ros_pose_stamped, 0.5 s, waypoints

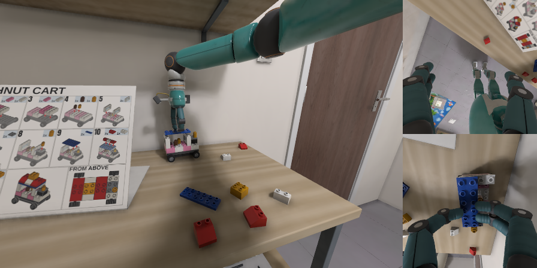R 583 -371 111, -3 1 -100, 90 -43 -3, 19, tips 0 -19 130, 12 16 131, -12 17 131. L 456 220 342, 0 0 -100, 0 -100 0, 126, tips 0 75 145, 12 -74 147, -12 -74 147. Base. Head -46 15. Camera 170 -67 237, 67 -69 -27, -72 -70 0
right_pose: {position: {x: 0.5834, y: -0.3712, z: 0.1111}, orientation: {x: -0.845, y: -0.535, z: 0.011, w: 0.011}}
right_gripper: {position: 0.0189}
right_thumb: {thumb_x: 0.0000, thumb_y: -0.0194, thumb_z: 0.1298}
right_index: {index_x: 0.0115, index_y: 0.0164, index_z: 0.1309}
right_middle: {middle_x: -0.0115, middle_y: 0.0167, middle_z: 0.1308}
left_pose: {position: {x: 0.4563, y: 0.2205, z: 0.3419}, orientation: {x: 1.000, y: 0.002, z: 0.002, w: 0.001}}
left_gripper: {position: 0.1261}
left_thumb: {thumb_x: 0.0000, thumb_y: 0.0751, thumb_z: 0.1454}
left_index: {index_x: 0.0115, index_y: -0.0740, index_z: 0.1466}
left_middle: {middle_x: -0.0115, middle_y: -0.0741, middle_z: 0.1465}
base: {forward: 0.0000, left: 0.0000, turn_left: 0.000}
head: {pan: -0.801, tilt: 0.268}

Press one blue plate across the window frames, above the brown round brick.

right_pose: {position: {x: 0.5823, y: -0.3712, z: 0.0998}, orientation: {x: -0.846, y: -0.533, z: 0.002, w: 0.012}}
right_gripper: {position: 0.0043}
right_thumb: {thumb_x: 0.0000, thumb_y: -0.0114, thumb_z: 0.1260}
right_index: {index_x: 0.0115, index_y: 0.0098, index_z: 0.1280}
right_middle: {middle_x: -0.0115, middle_y: 0.0100, middle_z: 0.1279}
left_pose: {position: {x: 0.4561, y: 0.2201, z: 0.3419}, orientation: {x: 1.000, y: 0.002, z: 0.001, w: 0.001}}
head: {pan: -0.799, tilt: 0.269}
